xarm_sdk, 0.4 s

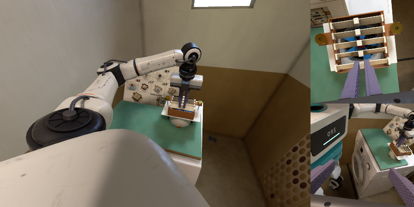R 335 -118 442, -26 77 -58, 92 38 8, 128. L 459 453 171, 10 10 -99, 72 -70 0, 11. Base. Head 63 36. Camera 110 78 533, 37 72 -58, 89 -46 0
right.set_servo_cartesian([334.6, -118.5, 442.0, 171.8, -53.9, 118.8])
right.set_gripper_position(850)
left.set_servo_cartesian([458.6, 453.0, 170.6, -179.9, -8.1, 46.0])
left.set_gripper_position(72)
base.move(0.0, 0.0, 0.0)
head.move(62.7, 35.7)

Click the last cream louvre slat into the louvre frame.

left.set_servo_cartesian([459.1, 452.9, 156.1, -179.9, -8.1, 46.0])
left.set_gripper_position(0)
base.move(0.1, 0.0, 0.0)
